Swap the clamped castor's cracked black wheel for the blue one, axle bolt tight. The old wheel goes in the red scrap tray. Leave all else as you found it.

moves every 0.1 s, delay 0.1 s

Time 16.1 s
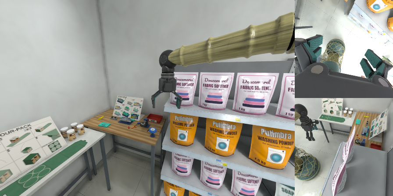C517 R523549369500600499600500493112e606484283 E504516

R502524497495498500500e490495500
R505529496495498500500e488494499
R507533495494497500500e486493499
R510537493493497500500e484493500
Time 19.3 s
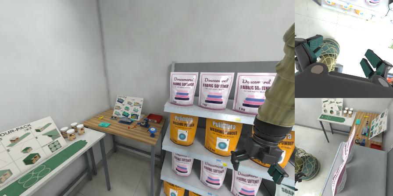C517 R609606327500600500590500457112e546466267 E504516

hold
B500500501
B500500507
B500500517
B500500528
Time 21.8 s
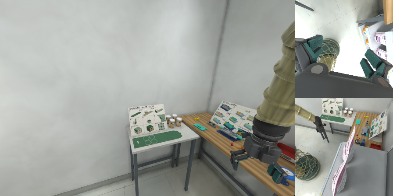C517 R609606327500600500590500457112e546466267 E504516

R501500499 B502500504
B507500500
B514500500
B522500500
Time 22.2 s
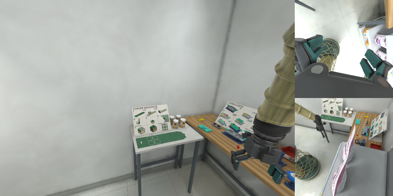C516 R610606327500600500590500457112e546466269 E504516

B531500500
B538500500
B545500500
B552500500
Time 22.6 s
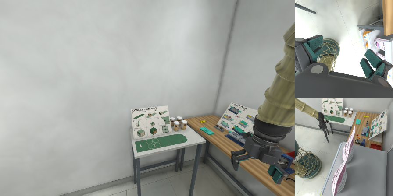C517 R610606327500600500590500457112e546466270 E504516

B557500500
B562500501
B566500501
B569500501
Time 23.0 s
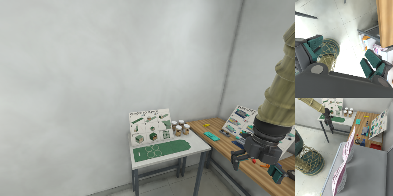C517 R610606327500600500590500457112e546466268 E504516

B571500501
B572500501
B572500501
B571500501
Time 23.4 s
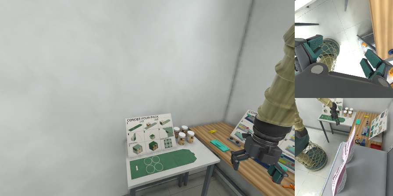C517 R610606327500600500590500457112e546466271 E504516

B569500501
B566500501
B562500501
B557500501
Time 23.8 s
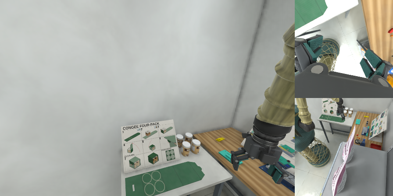C517 R610606327500600500590500457112e546466270 E504516

B552500501
B546500501
B539500500
B531500500
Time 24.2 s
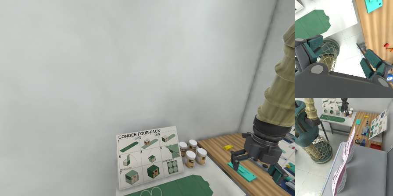C517 R610606327500600500590500457112e546466269 E504516

B523500500
R499499498 B514500500
B506500500
B501500494
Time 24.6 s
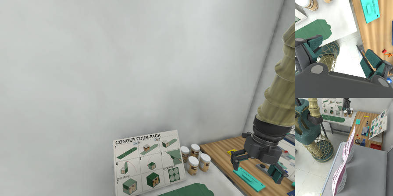C517 R609606327500600500590500457112e546466267 E504516

B500500481
R501500499 B500500466
R502500499 B500500453
B499500442
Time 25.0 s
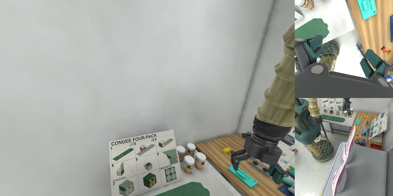C517 R610606327500600500590500457112e547466266 E504516

R500499498 B499500433
B500500427
B500500425
B500500426
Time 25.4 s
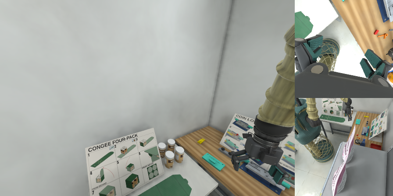C517 R610606326500600500590500457112e548465266 E504516

B500500431
B500500438
B500500448
B500500461
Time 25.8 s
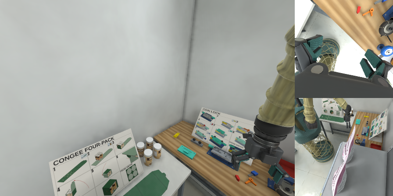C517 R610606326500600500590500457112e547465266 E504516

R499500501 B500500475
B500500489
R498500502
hold
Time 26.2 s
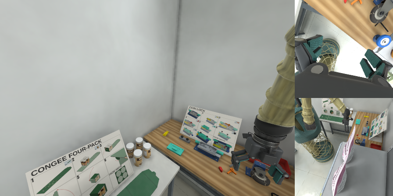C517 R610606327500600500590500457112e546466267 E504516

hold
hold
E498501
E481512
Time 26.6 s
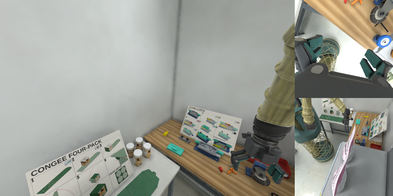C517 R609606327500600500590500457112e546466267 E504516

E452530
E420550
E397564
E392567
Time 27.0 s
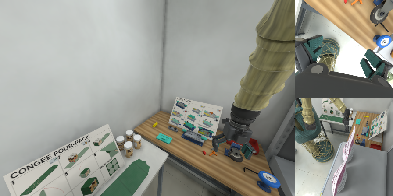C524 R585603348500600500597500478112e536462277 E492524

E407558
E439538
hold
hold
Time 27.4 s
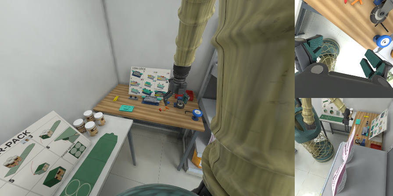C537 R537598372500600500599500513112e516457288 E472537

hold
hold
hold
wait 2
R501500501500501500500
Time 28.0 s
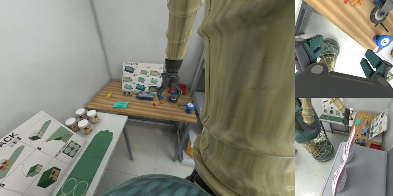C538 R531597374500600500599500517112e514456289 E470538

R504501503499502500500e497502505
R508502506499504500500e493504510
R512503511499506500500e489507516
R516504515498507500500e486510521
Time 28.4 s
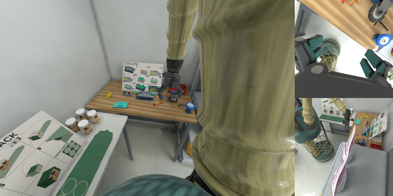C538 R534598376500600499599500513112e512457291 E470538

R519504518498509500500e483513525
R522503519499510500500e481515527
R523502521500510500500e479516529
R524502522500510500500e478519529
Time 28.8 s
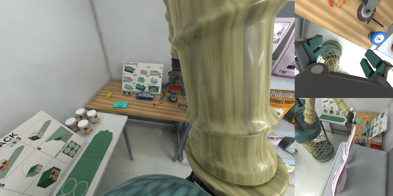C538 R544599385499600497600501497112e504464305 E470538

R524501522501509499500e479521529
R524499522501508499500e480521526
R521497520502507499500e482520524
R518498517502506499500e484518520
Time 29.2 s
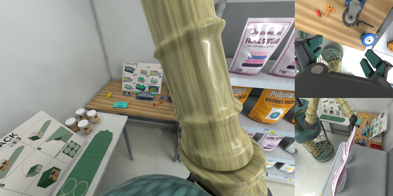C538 R554599394498600498599501485112e496473316 E470538

R514497514502505498500e487515516
R511498511e490512512
R506498507501502499500e493508508
R503499502e496503503
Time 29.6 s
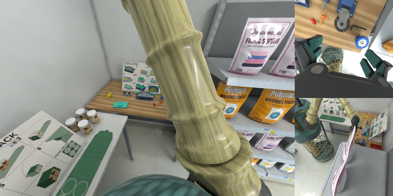C538 R559598399500600499598500479112e492478322 E470538

Re498501500
hold
hold
R503503503500509500460
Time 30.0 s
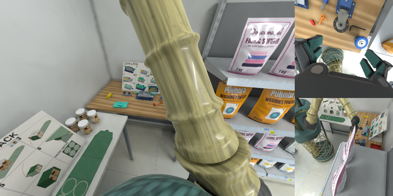C538 R559598399500600500598500479112e491478322 E470538

R508508506500520500460
R513513509500530500460e491521523
R516515511501536500460e489526528
R516516512501538500460e490528529
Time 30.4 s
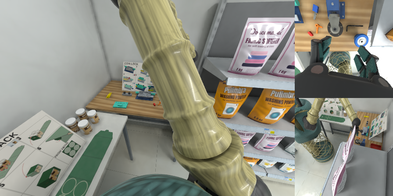C538 R564603403500600500581500442061e488486331 E470538

R516516512500539499475e492529529
R517516511500539499500e494530528
R517516511500539500500e496529527
R517517511501539500500e497530526
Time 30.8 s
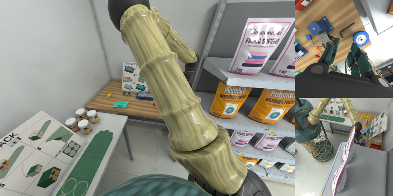C538 R571610408500600499536500407036e486499343 E470538

R516518512501538499500e499530526
R515526510500535499500e501531526
R512532509500529500500e503530525
R508532505501517500500e503523518
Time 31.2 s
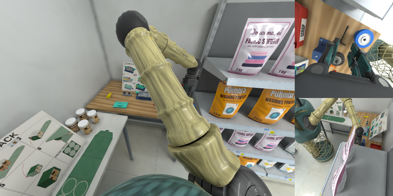C538 R578621413500600499485499401036e486512355 E470538

R503525501501506500500
R499513498
hold
hold
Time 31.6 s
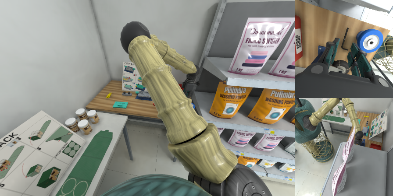C538 R579628413500600500480500402036e487516358 E470538

hold
R500512500500500500481
R500525500500501500500
R500534499e502518512
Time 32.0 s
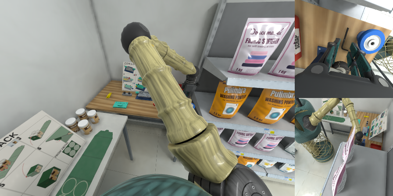C538 R579633413500600500479500402017e488518360 E470538

R500536499e501520513
R499530499
R499522500
R500515499
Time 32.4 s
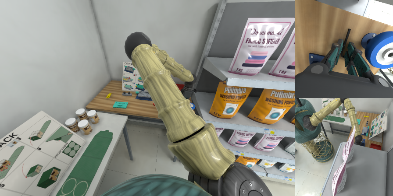C538 R578647413500600500479500402017e489525364 E470538

R500510499
R500507499
hold
hold
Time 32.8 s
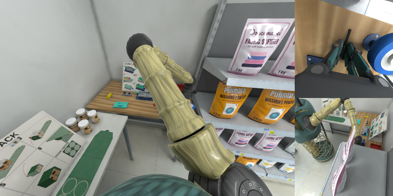C538 R579648413500600500479500402016e490525365 E470538

R500507499500500499492
R500507499500500500492
R500507500499500500492
R500506502499501499492
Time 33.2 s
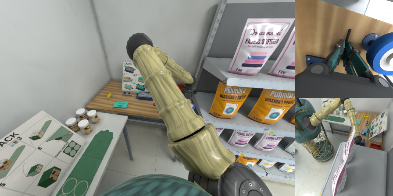C538 R579648413499600500479500402008e490525365 E470538

hold
hold
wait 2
R499506501500500500500
hold
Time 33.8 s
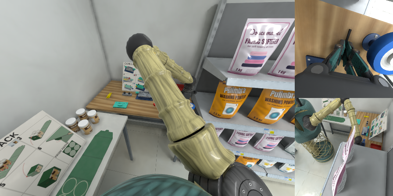C538 R579648413500600500478500402007e490525365 E470538

R499499501
R499486501e494495494
R500467501e493487489
R500451499e492478484
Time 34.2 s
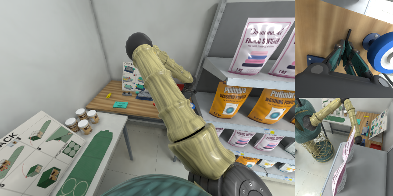C538 R578644413500600500478500402007e488522361 E469538

R499446499e493476482
R497449502e492479482
R490461512
R478477525
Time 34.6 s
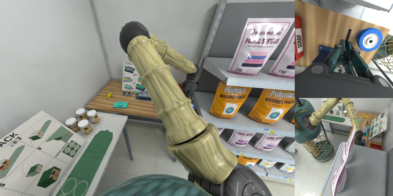C538 R577622414500600500478500402007e485513355 E470538

R470491534e486510498
R466499538500499499500e485516501
R468502536e489514502
R475501527e494510503
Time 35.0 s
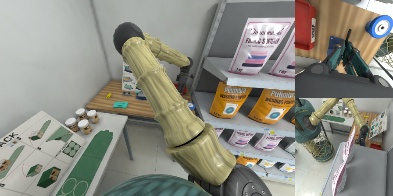C538 R565619428501600499479499402007e479519355 E470538

R484501516e497506502
R493501507e499502501
R497500502
hold
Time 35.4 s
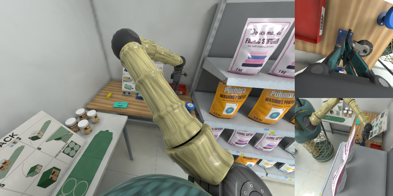C538 R559620435500600500479500402007e478521355 E470538

hold
hold
R501507500
R501513500
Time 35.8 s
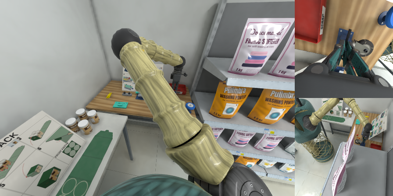C538 R559620435500600500479500402007e479521356 E470538

R500513500
R500508500500500500511
hold
hold
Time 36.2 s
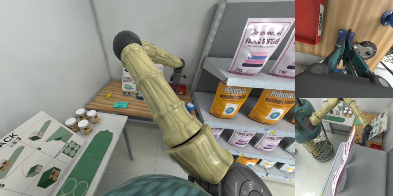C538 R559625435500600500479500402015e479522357 E470538

R499500500
hold
R499499499
R499498497
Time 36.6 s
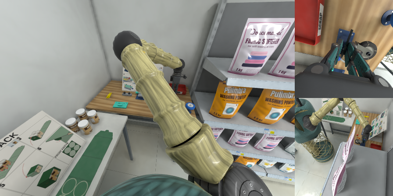C538 R559625435500600500479500402018e479522357 E470538

hold
R500499499
hold
R500501501
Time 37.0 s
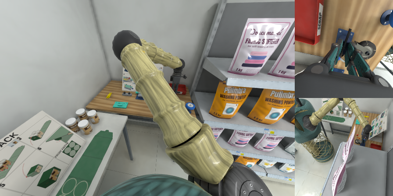C538 R559624434500600500479500402018e479522356 E470538

R500504500e499505502
R500506500e499506502
R500506500e500504502
R500506500500500500491e500503502
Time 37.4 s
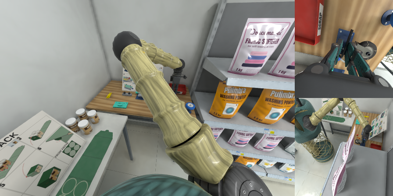C538 R559624435500600500479500402018e479523357 E470538

R500506500500500500491
R500506500499500499491
R500506500499500499495
hold
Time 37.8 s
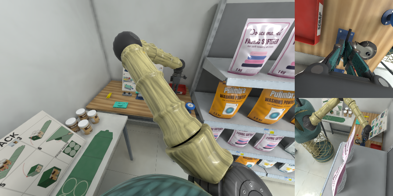C538 R559625435500600500479500402008e479523357 E470538

hold
hold
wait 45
R500494500
R500482499
